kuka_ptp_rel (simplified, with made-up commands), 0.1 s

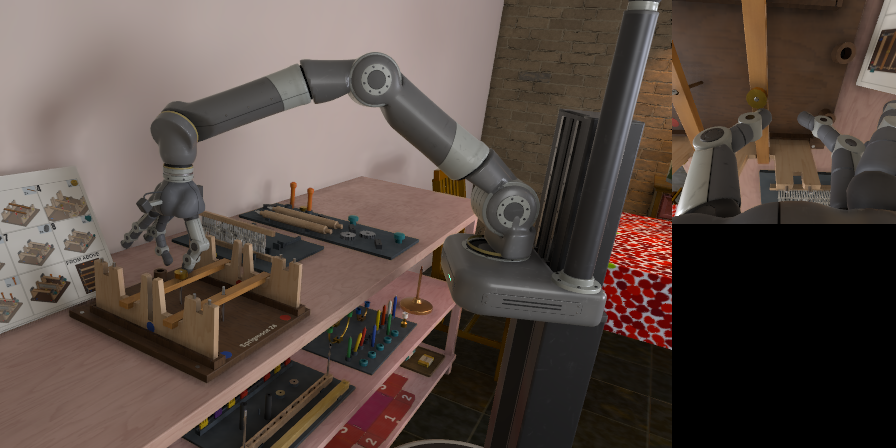R joints -5 48 6 66 -27 78 16, 741 99 99, 1 0 -100, 89 -46 0, 35, tips 0 -29 175, 30 125 157, 0 29 178, -30 124 157. Torso joints 720. Base. Camera 373 1137 543, 4 -95 -30, -99 -7 9

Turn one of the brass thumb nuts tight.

PTP_REL {A1 -1.13, A2 -0.43, A3 0.02, A4 0.82, A5 0.10, A6 -0.45, A7 1.39}
GRIP(37.7)
